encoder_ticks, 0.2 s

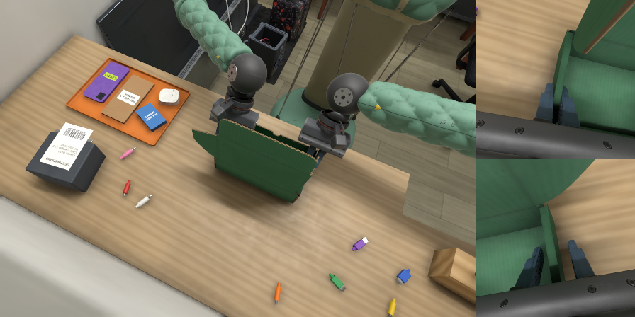R joints 36 42 -51 118 31 -84 49, 735 -169 33, 51 5 -86, 12 -99 1, 38. L joints 81 34 -107 122 39 -82 104, 678 46 51, 54 6 -84, 12 -99 0, 9. Torso joints 739. Base. Camera 1015 1 677, -38 -17 -91, -52 85 6
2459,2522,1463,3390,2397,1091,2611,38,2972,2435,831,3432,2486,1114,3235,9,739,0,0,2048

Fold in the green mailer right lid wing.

2500,2525,1498,3402,2518,1025,2601,41,2968,2434,830,3430,2482,1115,3240,0,739,0,0,2048
